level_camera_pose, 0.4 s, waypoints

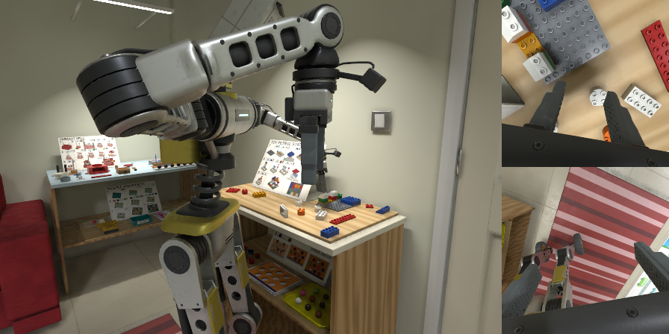R 100 92 472, 0 100 0, -31 0 -95, 110. L 310 328 1261, 17 99 -2, -12 0 -99, 46. Base. Camera 442, 0 18 98, 100 2 0
R525523368500600500469500405110 L578582565517599498488500401046 B500500500

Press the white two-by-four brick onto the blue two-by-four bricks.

L574582551508600503544499410046
